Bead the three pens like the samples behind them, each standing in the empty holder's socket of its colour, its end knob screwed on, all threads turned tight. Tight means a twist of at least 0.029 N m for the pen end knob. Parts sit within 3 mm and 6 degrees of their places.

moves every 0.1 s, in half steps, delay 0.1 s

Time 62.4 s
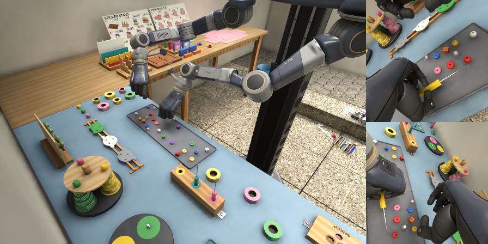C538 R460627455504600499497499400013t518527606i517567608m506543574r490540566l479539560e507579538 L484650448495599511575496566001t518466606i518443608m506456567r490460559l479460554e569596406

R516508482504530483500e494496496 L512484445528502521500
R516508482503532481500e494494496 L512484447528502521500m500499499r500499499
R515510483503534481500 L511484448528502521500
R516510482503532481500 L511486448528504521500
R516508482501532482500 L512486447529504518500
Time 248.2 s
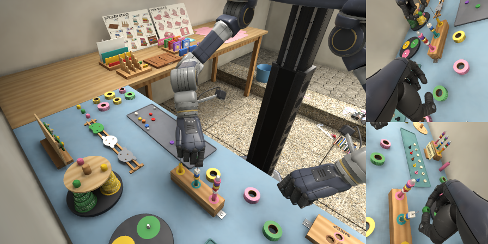C538 R508621356500600498514498401003t518533606i519559608m507545566r490541559l478541554e507592457 L573626328497600501599503488009t517470607i518436608m506456574r490460566l479461559e658599367

R498500505
hold
hold
hold
R508502503499498498500
R513508505
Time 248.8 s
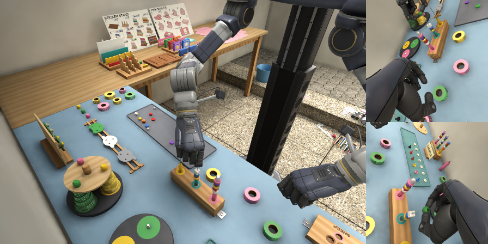C538 R508621357501600497515497401003t518533606i519559608m507545566r490541559l478541554e507592458 L573626328497600501599503488009t517470607i518436608m506456574r490460566l479461559e658599367

R510510504499500498500
R503508503
R501506502
R500506504
R500506504
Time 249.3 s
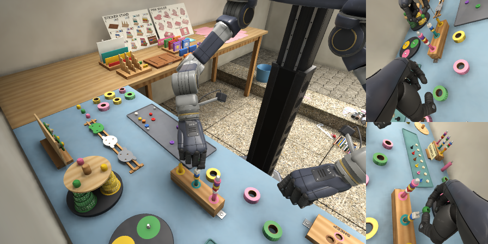C538 R510624357501600497515497401003t518533606i519559608m507545566r490541559l478541554e508594458 L573626328497600501599503488009t517470607i518436608m506456574r490460566l479461559e658599367

R499508503
R501518502
R501528502
R501530502
R502522504
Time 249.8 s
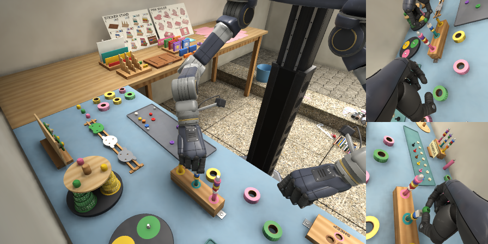C538 R510630357501600497515497401003t518533606i519559608m507545566r490541559l478541554e510596459 L573626328497600501599503488009t517470607i518436608m506456574r490460566l479461559e658599367

R500512504
Rt500501500i501496498
hold
hold
hold
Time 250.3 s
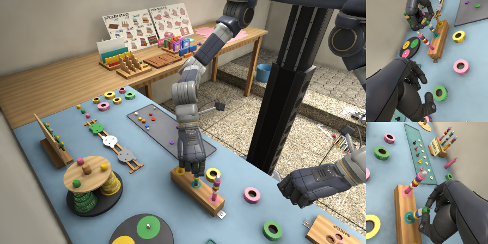C538 R510632357501600497515497401004t518533607i519559608m507545566r490541559l478541554e510596459 L573626328497600501599503488009t517470607i518436608m506456574r490460566l479461559e658599367

R501498502
hold
hold
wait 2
Ri500498499
R502496504t500500499i500499500
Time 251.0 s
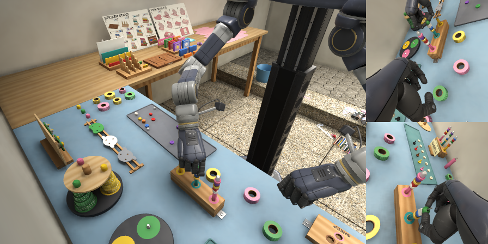C538 R510632357501600497515497401004t518533607i519559608m507545566r490541559l478541554e510596459 L573626328497600501599503488009t517470607i518436608m506456574r490460566l479461559e658599367

Rt500498500i500502500
Rt500497500i500503500
Rt500495501i500504499
Rt500494501i499507500m500500502r500500502l500500501
Rt500496500i499506500m500499505l500500502
